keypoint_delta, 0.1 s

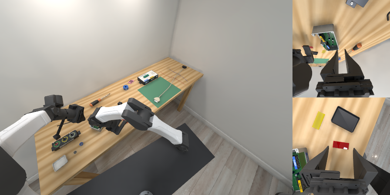R -173 657 355, 26 90 36, 83 -1 -56, 75. L -424 586 312, 18 81 55, -94 -2 34, 20. Camera 703, 0 76 65, 100 0 0

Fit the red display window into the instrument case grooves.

R497517492510493510510490510 L500500500500500500500500500
